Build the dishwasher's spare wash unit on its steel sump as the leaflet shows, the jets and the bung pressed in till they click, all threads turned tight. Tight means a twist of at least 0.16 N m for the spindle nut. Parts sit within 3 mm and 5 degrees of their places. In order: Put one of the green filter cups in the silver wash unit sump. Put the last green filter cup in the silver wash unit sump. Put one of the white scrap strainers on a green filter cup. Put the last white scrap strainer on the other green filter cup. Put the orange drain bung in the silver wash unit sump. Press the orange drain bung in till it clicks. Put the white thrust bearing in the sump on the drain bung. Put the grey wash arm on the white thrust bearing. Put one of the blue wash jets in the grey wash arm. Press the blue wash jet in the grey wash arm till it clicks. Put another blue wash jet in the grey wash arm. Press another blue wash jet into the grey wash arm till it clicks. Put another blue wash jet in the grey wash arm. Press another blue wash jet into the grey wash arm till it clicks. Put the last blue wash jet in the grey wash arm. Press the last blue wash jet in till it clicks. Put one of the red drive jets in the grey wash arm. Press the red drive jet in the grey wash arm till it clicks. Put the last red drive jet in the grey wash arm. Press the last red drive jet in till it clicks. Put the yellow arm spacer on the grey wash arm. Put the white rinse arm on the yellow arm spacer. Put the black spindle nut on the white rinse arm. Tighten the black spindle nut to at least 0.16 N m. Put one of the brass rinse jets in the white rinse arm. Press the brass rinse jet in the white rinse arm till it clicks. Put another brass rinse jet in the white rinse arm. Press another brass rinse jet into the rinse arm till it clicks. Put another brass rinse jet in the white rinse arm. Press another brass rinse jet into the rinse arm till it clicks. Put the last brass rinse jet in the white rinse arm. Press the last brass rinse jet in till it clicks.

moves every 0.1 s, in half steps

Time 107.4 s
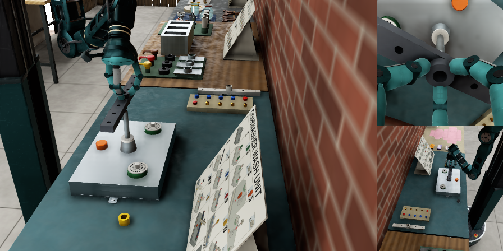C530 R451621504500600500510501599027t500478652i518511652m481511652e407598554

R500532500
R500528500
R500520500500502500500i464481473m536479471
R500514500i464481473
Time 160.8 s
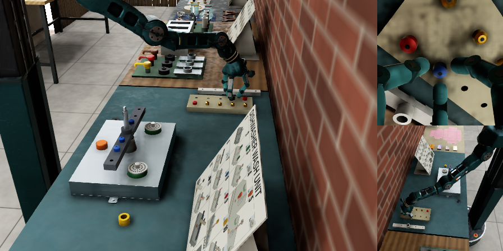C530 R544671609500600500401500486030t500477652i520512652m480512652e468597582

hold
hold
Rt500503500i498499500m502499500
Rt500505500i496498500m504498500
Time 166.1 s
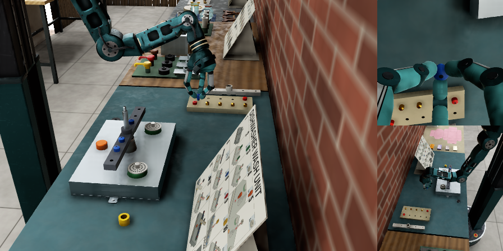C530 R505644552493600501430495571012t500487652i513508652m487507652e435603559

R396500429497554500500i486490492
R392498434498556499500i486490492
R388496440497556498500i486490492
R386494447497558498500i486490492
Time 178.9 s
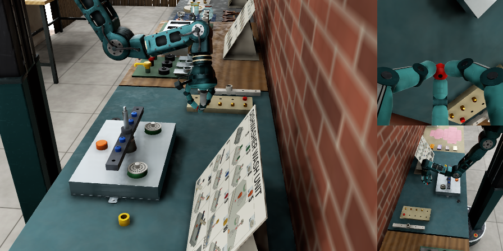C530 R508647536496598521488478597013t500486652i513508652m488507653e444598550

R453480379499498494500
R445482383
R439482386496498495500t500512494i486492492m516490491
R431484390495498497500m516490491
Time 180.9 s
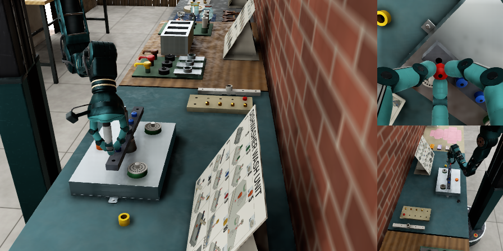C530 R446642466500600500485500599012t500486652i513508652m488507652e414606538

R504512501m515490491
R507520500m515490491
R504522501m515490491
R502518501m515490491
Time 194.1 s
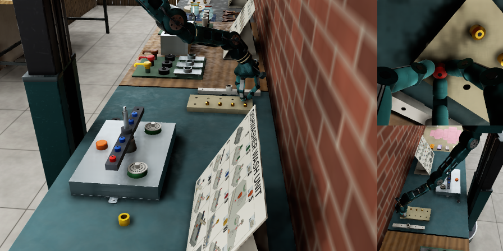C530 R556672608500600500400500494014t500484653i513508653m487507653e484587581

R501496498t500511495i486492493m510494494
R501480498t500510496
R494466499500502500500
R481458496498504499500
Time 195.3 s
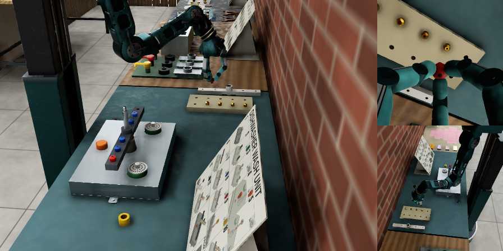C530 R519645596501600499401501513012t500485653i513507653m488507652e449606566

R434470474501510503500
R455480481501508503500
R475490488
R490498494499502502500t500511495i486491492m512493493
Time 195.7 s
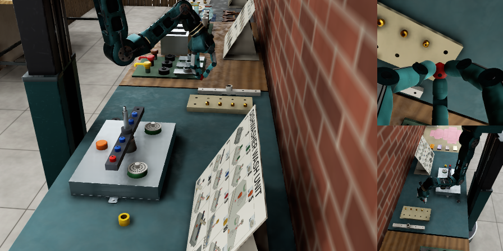C530 R510641592501600500402501518012t500485653i513507653m488507652e441608562

Rt500509496i488492494m509495495
Ri488492494
hold
Ri488492493 B499500497
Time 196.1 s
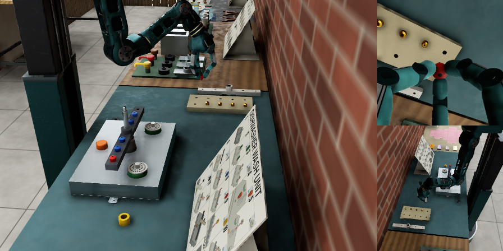C530 R510641592500600500402500518013t500485653i513507653m488507652e441608562

B497500489
B494500477
B490500464
B487501453
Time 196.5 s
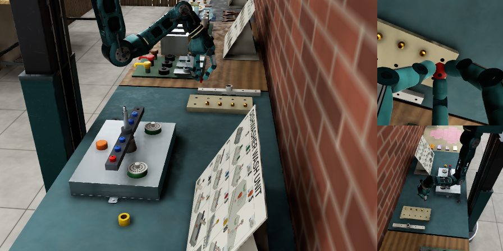C530 R510641585500600500403500525013t500485653i513507653m488507652e439608560

B484501443
R499500497i488492493 B482501435
Ri488492493 B480501429
Ri488492493 B479502422
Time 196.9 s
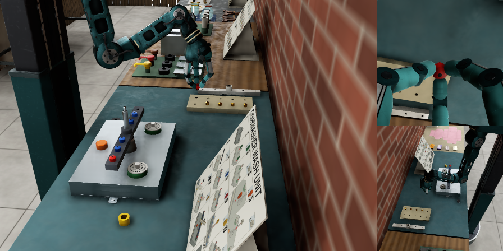C530 R506641566500600500410500543013t500485653i513507653m488507652e433608556

R500502500500502500500i488492493 B478502419
Ri488491493 B478502418
Ri488491493 B478502420
Ri488491493 B478502421
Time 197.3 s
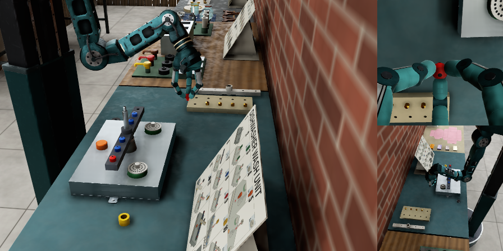C530 R496641545500600500423500564013t500485653i513507653m488507652e423608553

R500502502i488491493 B479502426
Ri488491493 B481501434
Ri488491493 B484501442
Ri488491493 B486501451
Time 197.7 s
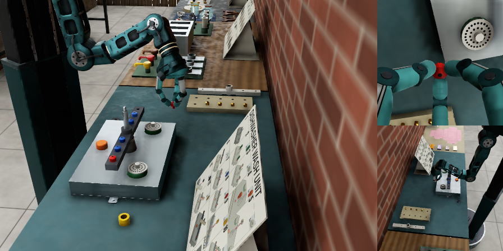C530 R486641532500600500435500576013t500485653i513507653m488507652e414608552

Ri488491493 B489501460
Ri488491493 B492501472
R500502502500498500500i488491493 B496501484
R502502501i488491493
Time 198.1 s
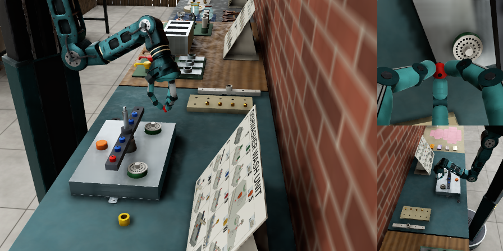C530 R480641526500600500442500581013t500485653i513507653m488507652e410608552

Ri488491493
Ri488491493
Ri488491493
Ri488491493
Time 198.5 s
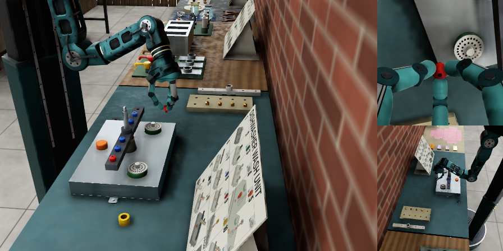C530 R480641526500600500441500581013t500485653i513507653m488507652e410608552

Ri488491493
Ri488491493
Ri488491493
Ri488491493
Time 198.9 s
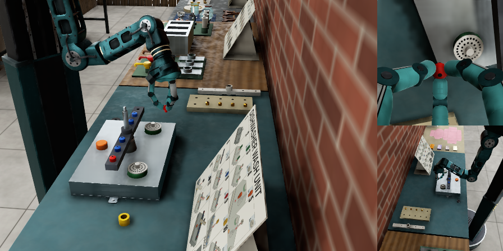C530 R480641526500600500441500581013t500485653i513507653m488507652e410608552

Ri488491493
R498502500i488491493 B500500500
R490500509500504500500i489491493
R478498520500508502500i489491493
R463498534501516504500i489491493
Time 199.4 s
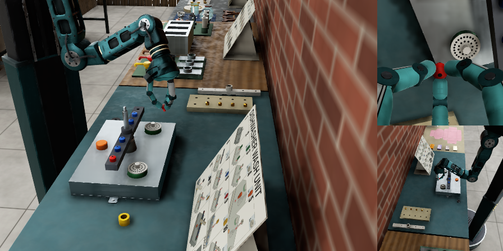C530 R479640527500600500443500582013t500485653i513507653m488507652e408608552

R449498543503522503500i489491493
R436498549502526501500i489491493
R428500551500530500500t500510495i488490492m510494494
R430506542500532500500t500511495i486489492m512493494
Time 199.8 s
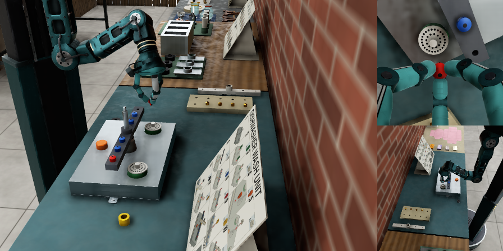C530 R466640538499600501460499591013t500485653i513507653m488507652e399608554

R438510532500530500500t500513494i485488491m513492493
R454514522500522498500t500511495i487489492m511493494
R468516514498514499500t500510496i489491493m509494495
R485512506500508500500i489491493
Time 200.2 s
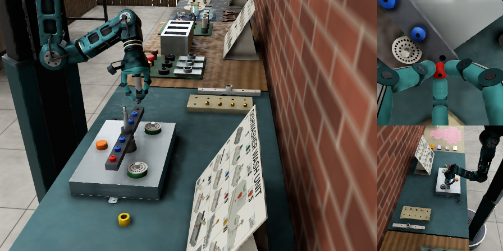C530 R456641542500600500475500597013t500485653i513507653m488507652e390608552

R494506501i489490493
Ri489490493
Ri489490493
R502504500i489490493
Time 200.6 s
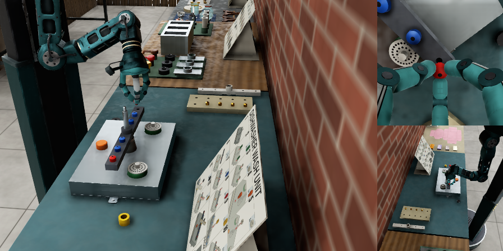C530 R455642543500600500477500597013t500485653i513507653m488507652e389608552

R504512501i489490493
R507520502i489490493
R507522502i489490493
R505518503i489490493
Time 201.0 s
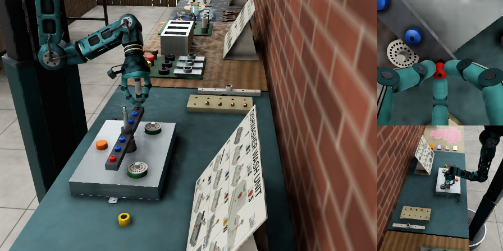C530 R456646543500600500477500597013t500485653i513507653m488507652e389608552

R500516502i489490493
R500514500i489490493
R500514498i489490493
R500512498i489490493
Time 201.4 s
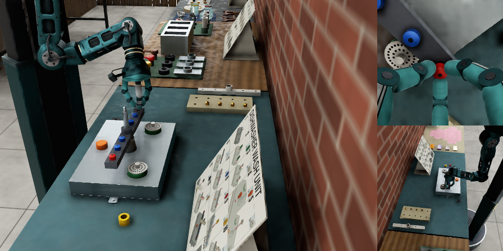C530 R456648543500600500477500597013t500485653i513507653m488507652e389607552

R498510500t501510495i489490493
Rt501511494i487489492m511494494
R500508500t501512494i486488491m512493493
Rt501513494i484487490m514492492
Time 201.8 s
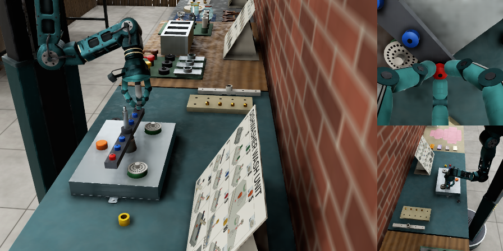C530 R456648543500600500477500597012t500485652i513507653m488507652e388607552

R500506500t501513494i485488490
R500498500t501513494i485488490
R500490500t501513494i485488490
R500490500t501511495i487489492m511494494
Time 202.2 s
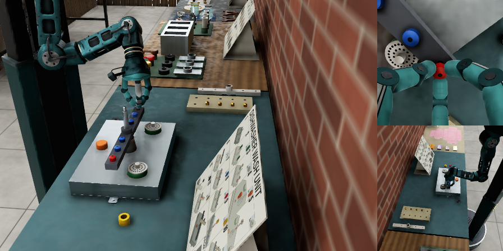C530 R456647543500600500477500597012t500485653i513507653m488507652e389608552

Rt501509496i489490494m508495496
R500504500t501510495i489490493
R500508500i488490493m509495495
R500510500i488490493
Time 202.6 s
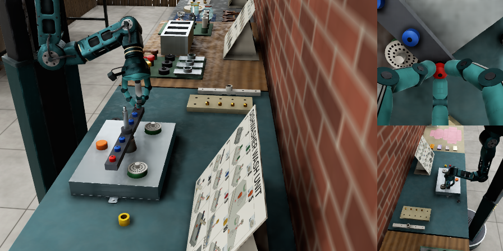C530 R456647543500600500477500597013t500485653i513507653m488507652e389608552

R500510500i488490493
R500510500i488490493
R500510500i488490493
Ri488490493
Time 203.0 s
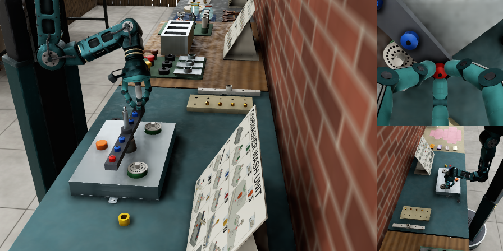C530 R456649543500600500477500597013t500485653i513507653m488507652e388607552

Ri488490493
Ri488490493
Ri488490493
Rt500508496i490492494m507496496
Rt500503499i496497498m503498499
R500500500t500499500i501500500m499500500
Rt500499500
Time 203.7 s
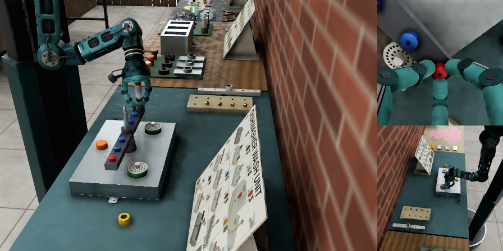C530 R456649543500600500477500597016t500483653i514508654m487508653e388607552

R500500500t500498500i501501500m498501500
R500496500t500498500i502501500m498501500
R500490500t500496500i505503500m496502500
R498486499i504502499
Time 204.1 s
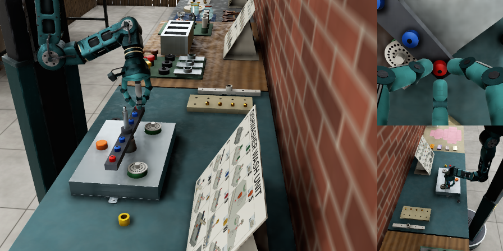C530 R456647543500600500477500597020t500481653i516509654m485509652e389607552

R495486497
R498490499i500500499
hold
R500502500
hold
Rt500504499i498499500m502499500
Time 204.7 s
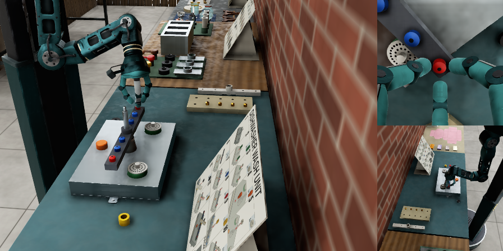C530 R455645543500600500477500597025t500479653i518510653m483510652e389608552

Rt500506499i495497500m504497500
Rt500506500
Rt500505500i495497500m505497500
Rt500505500i495497500m505497500
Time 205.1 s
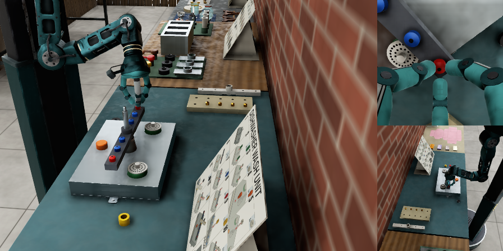C530 R455645543500600500477500597015t500485653i514508653m486508653e389608552

Rt500505500i495497500m505497500
Rt500505500i495497500m505497500
Rt500505500i495497500m505497500
Rt500505500i495497500m505497500
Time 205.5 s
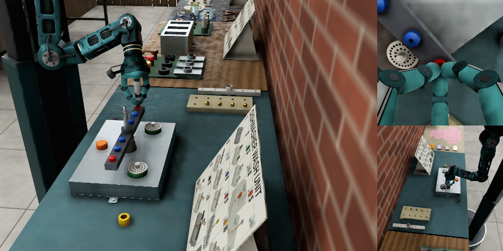C530 R455645543500600500477500597002t500491653i508505653m492505653e389608552

R500510500t500504498i494497497m506497497
R500518500t500505497i493496496m507496496
R500524500t500505497
R500524500
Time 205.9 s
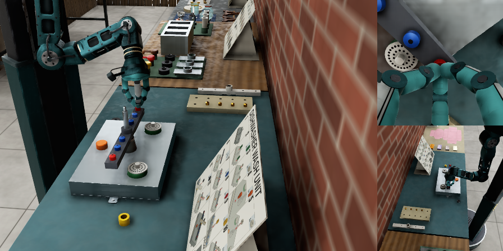C530 R456647543500600500477500597000t500492653i507504653m493504653e388607552

R498528500t500505498
R498534499t500507497i491495495m509495495
R500534498
hold
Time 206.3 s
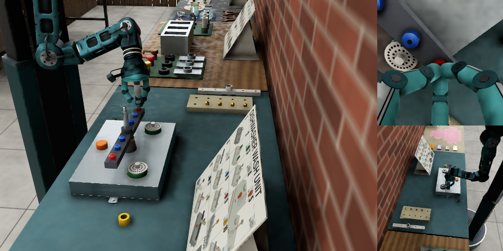C530 R455648543502600500477500597000t500493652i507504652m493504652e388607552

hold
hold
R498522499
R498510499
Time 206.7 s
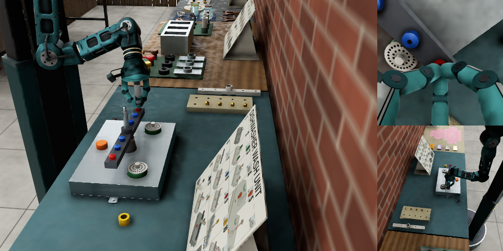C530 R455648543501600500477500597000t500493652i507504652m493504652e388607552

R500494498
R500484498
R500484500
R498492500t500507497i491495495m509495495
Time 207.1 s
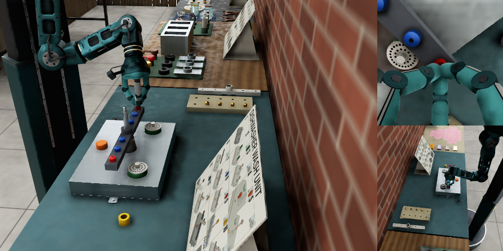C530 R456645543500600500477500597000t500493653i507504653m493504653e389608552

Rt500508496i490494494m510494494
Rt500509496i488493494m512493494
Rt500510495i487493493m513493493
R502500500
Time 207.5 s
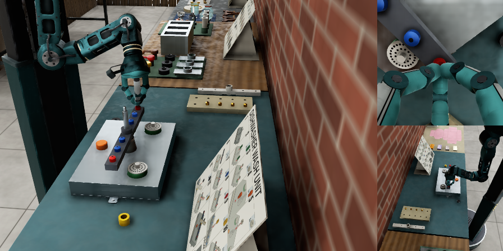C530 R455645543500600500477500597000t500493653i506504653m494504653e389608552

R508488498498498499500t500502497i495497495m505497495
R517472492t500488500i509505499m491505499
R534466477498494499500t500478500i519511500m481511500
R552470459498492500500t500479501i519511501m481511501
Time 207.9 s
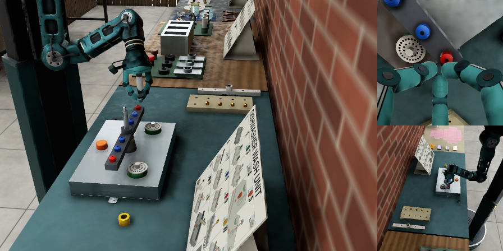C530 R459640541501600499475501597015t500482653i513507652m487507652e393608553

R566486432497492503500
R569500413497492505500
R564510398498494507500
R553514388499494506500
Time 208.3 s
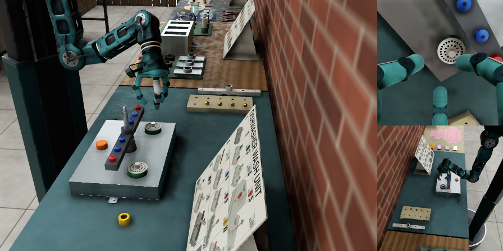C530 R471638527498600498470502595044t500470653i526515653m474515653e409608552

R541518383499496504500
R530522379499496502500
R520524378499498502500
R509526378500498502500
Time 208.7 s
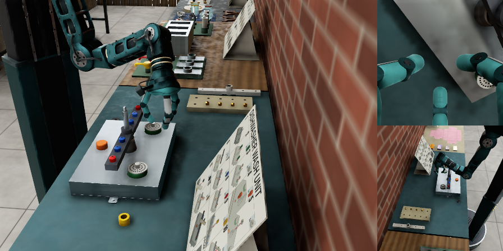C530 R479642499494600498467500594044t500470653i526515653m474515653e420605544

R499528379500500500500
R491530379
R481530379500502498500
R472532383501504498500
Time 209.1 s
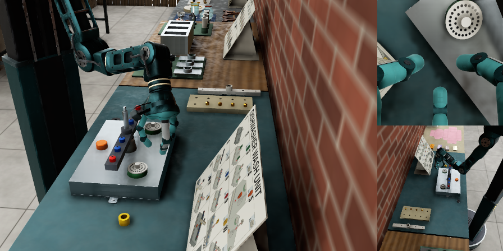C530 R477647474494600499467498594044t500470653i526515653m474515653e425602532

R460534386501504496500
R453536390499506496500
R446538398499508494500
R444540407499508494500
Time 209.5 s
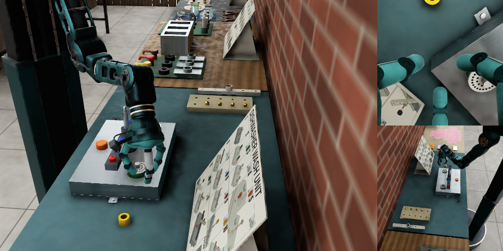C530 R468654451496600501471498596044t500470653i526515653m474515653e426597520

R444538423499506494500
R453532442499506496500
R463526460497506497500
R475520475
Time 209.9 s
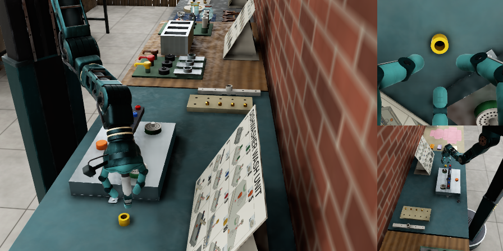C530 R458660437500600501476499597044t500470653i526515653m474515653e423594512

R487512489
hold
hold
R500514500
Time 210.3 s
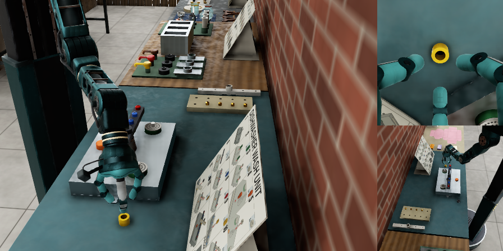C530 R456662436500600500476500597044t500470653i526515653m474515653e422594511

R498530500
R498544500
R500550500
R502548500
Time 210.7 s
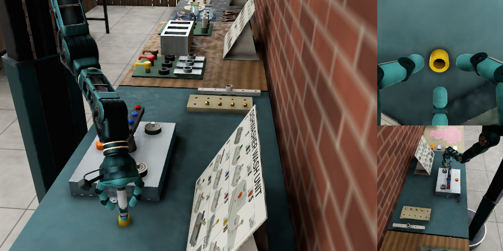C530 R456668436500600500476500597044t500470653i526515653m474515653e423592509

R500540500
R500530502
R500520500
R500512500
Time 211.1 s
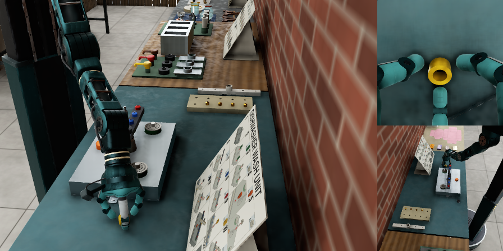C530 R456676436500600500476500597044t500470653i526515653m474515653e425589506

hold
hold
Rt500504500i497498500m503498500
Rt500506500i495497500m505497500
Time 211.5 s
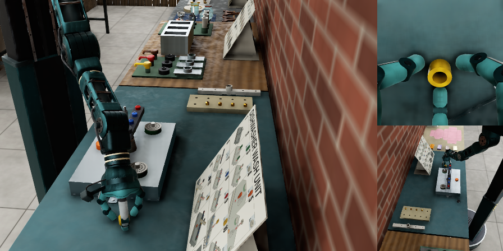C530 R456676436500600500476500597041t500472653i525515653m475515653e425589506

Rt500506500
Rt500506500i495497500m505497500
Rt500506500i495497500m505497500
Rt500506500i495497500m505497500
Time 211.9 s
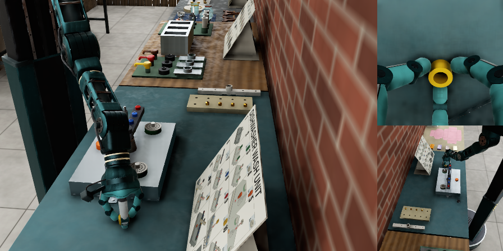C530 R456676436500600500476500597027t500479653i519511653m481511653e425589506

Rt500506499i495497499m505497499
Rt500504498i496497498m504497498
Rt500509496i488493494m512493494
Rt500515493i481489489m519489489
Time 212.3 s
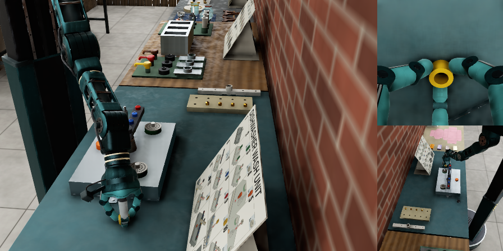C530 R456676436500600500476500597023t500482653i518510653m482510653e425589506

R500498500t500516491i479488487m521488487
R501482498t500516492
R504462499m521488488
R511440512499500502500t500515493i480489489
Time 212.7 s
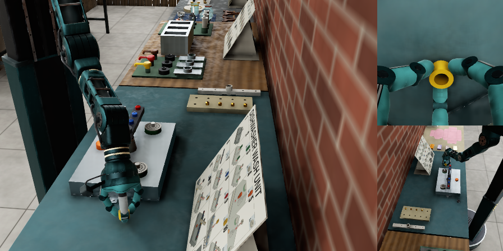C530 R457671436500600499476500597022t500483652i517510652m482510652e424591508

R521424528499498504500
R527412551498498507500
R528406571498498509500
R522410591
